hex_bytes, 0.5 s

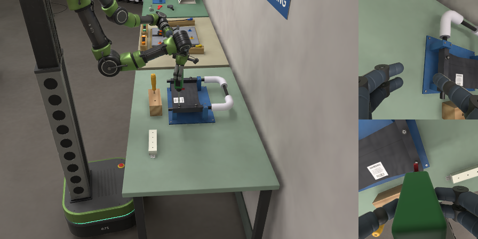R -10 785 1496, -14 99 1, -20 -2 -98, 35, tips 0 -26 128, 12 26 130, -12 26 130. L -23 840 2004, 48 79 -39, 5 -47 -88, 41, tips 0 30 145, 12 -29 146, -12 -29 146. Base. Camera 1049, -1 57 82, 100 1 0

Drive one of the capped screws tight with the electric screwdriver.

807801873800800800D5E8007F480B8008008008007FE7F07FD7FF7FB800800800AB5800800800800800800800800800800800800
